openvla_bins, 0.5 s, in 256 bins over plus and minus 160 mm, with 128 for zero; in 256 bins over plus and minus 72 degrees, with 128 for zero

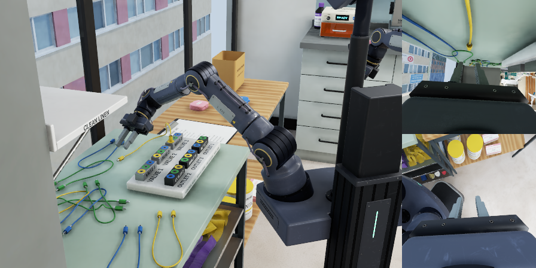R 590 -172 1823, -32 78 54, 50 -35 79, 30. L -289 38 1732, -46 78 -42, 83 22 -51, 28. Base. Camera 788, -1 -92 -40

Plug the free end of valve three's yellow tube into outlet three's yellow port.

128 128 128 128 128 128 70 127 131 129 127 128 128 65 128 128 128
